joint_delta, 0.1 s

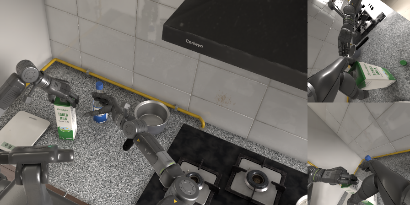R joints 77 14 -77 79 -77 16 -125, 527 193 246, -30 94 -17, 95 31 0, 96, tips 15 -10 124, 21 103 125, 4 104 126, -13 105 122, -28 103 103. L joints 59 54 -27 94 85 -87 -48, 516 323 199, 29 11 -95, -35 94 0, 76, tips 16 -2 125, 24 -93 126, 7 -93 125, -10 -43 56, -22 -41 51. Torso joints 317. Camera -335 -406 1330, 66 26 -71, 44 -89 8

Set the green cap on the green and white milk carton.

R500500500500500500501500t500500500i500501500m500500500r500500500l500501500 L500500500500500500500513t499505500i499493500m499492500r500502504l500502505
